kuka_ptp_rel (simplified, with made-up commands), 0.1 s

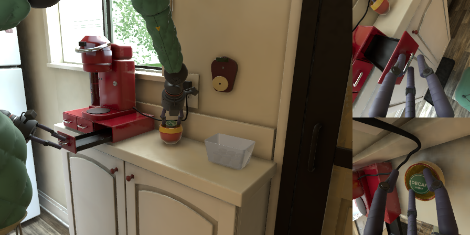R joints 8 52 11 79 41 18 115, 708 -125 93, 43 43 -79, 33 -89 -31, 53. L joints 36 22 68 106 125 59 -45, 358 79 40, 67 -57 -47, -69 -72 -12, 27. Torso joints 404. Camera -91 -790 381, 75 60 -26, 63 -78 1

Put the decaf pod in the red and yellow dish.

R: PTP_REL {A1 0.02, A2 0.57, A3 0.00, A4 -0.52, A5 0.08, A6 0.03, A7 -0.12}
R: GRIP(50.2)
L: GRIP(26.9)
